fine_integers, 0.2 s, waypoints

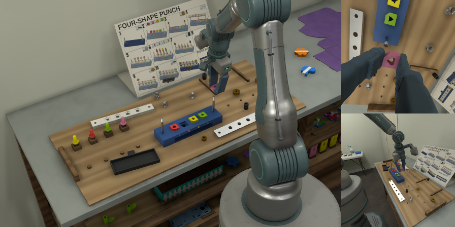R 491 -212 146, 12 -4 -99, 97 -19 13, 25. Base. Camera -482 761 1174, 60 -47 -65, -64 -77 -4
49147,-21166,14609,23451,19199,1095,2530,0,0,0

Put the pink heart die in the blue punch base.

50053,-9457,14756,24027,18625,1203,12,97,-23,0
